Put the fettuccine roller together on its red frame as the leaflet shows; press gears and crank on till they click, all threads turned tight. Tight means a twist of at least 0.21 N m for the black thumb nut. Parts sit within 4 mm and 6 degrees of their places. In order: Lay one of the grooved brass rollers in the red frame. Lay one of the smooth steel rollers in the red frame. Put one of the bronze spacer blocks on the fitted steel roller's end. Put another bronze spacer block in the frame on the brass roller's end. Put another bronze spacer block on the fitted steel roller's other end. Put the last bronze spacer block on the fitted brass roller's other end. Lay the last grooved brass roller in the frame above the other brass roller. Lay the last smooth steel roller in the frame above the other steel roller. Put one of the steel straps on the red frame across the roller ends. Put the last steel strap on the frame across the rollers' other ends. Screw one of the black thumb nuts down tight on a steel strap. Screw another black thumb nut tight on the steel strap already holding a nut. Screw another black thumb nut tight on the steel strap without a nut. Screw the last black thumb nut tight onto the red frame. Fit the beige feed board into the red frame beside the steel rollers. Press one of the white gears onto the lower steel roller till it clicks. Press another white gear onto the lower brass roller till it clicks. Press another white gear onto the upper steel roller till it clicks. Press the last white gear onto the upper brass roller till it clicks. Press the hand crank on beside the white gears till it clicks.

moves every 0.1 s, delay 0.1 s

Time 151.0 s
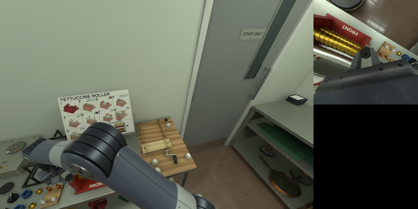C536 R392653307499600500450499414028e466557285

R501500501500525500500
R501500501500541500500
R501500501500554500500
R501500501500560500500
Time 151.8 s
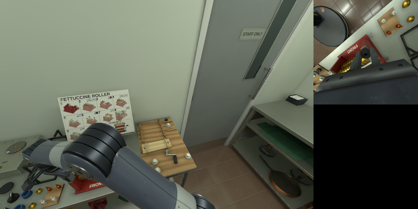C536 R392653306499600500405499531027e466557286

R502500501500561500500
R503500501500561500500
R503500501500560500500
R503500501500560499500
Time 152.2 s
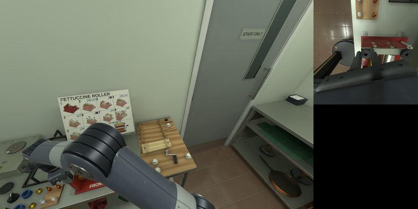C536 R392653307499600499465500594027e466557286

R503500501500560499500
R503500500500560500500
R503500500500561499500
R503500500500560499500
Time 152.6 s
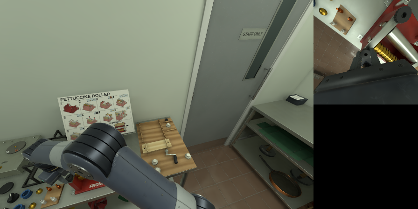C536 R392653307498600500551501586027e466557286

R503500500500560500500
R503500499500560500500
R503500499500560499500
R502500499500560500500
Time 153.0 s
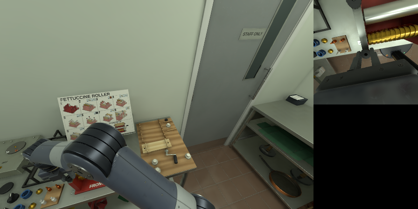C536 R392653307499600500599501514027e466557285

R502500499500560500500
R502500499500560500500
R502500499500560500500
R501500499500560500500
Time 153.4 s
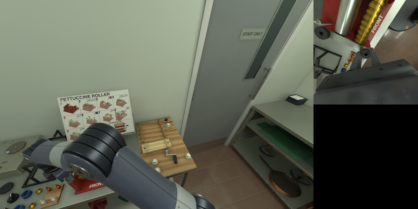C536 R392653307499600500572501431027e466557285

R501500499500558500500
R501500500500547500500
R501500500500532500510
R501500500500507500508
